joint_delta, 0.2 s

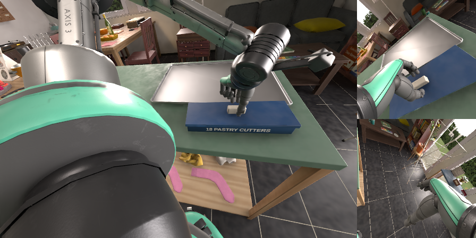R joints 132 56 -69 96 -91 108 -141, 462 -259 366, -1 0 -100, 100 0 -1, 96, tips 15 -12 123, 21 106 124, 4 106 125, -13 107 122, -28 104 102. L joints -12 132 29 138 82 -79 121, 416 255 71, 1 1 -100, -66 -75 -2, 45, tips 15 -17 124, 23 -77 125, 6 -76 125, -10 -41 66, -21 -39 60. Torso joints 208. Base. Head 57 40. Camera 119 71 354, 30 64 -70, 83 -54 -14

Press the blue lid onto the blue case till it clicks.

R500500500501500500500500 L549481516496548474451501t500501500i500499501m500500500l500500500 B500500500 E499500
